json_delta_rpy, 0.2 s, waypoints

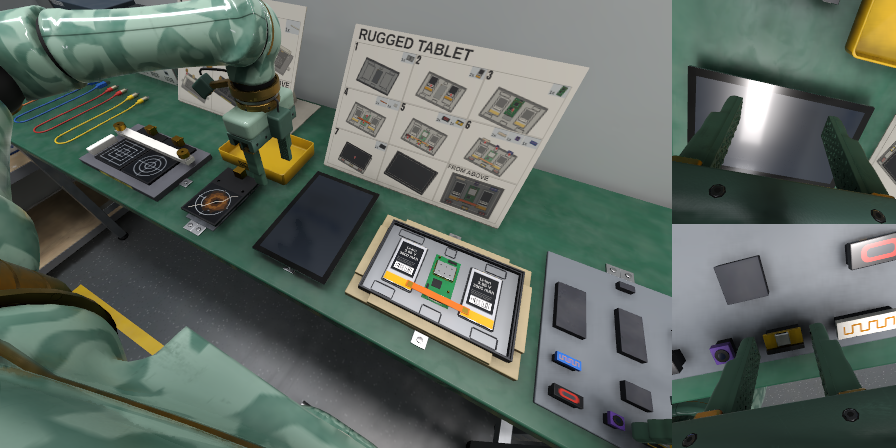R 362 -333 829, 1 0 -100, 1 -100 0, 42. L 454 320 934, 0 0 -100, 100 1 0, 66. Base. Camera 175 36 1263, 53 29 -80, 49 -87 0

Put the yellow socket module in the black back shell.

{"right": {"position": {"x": 0.2, "y": -0.1, "z": 1.3}, "grip": 0.02}, "left": {"position": {"x": 0.6, "y": -0.2, "z": 0.5}, "rotation": {"roll": 0.0, "pitch": 0.0, "yaw": 0.2}}}
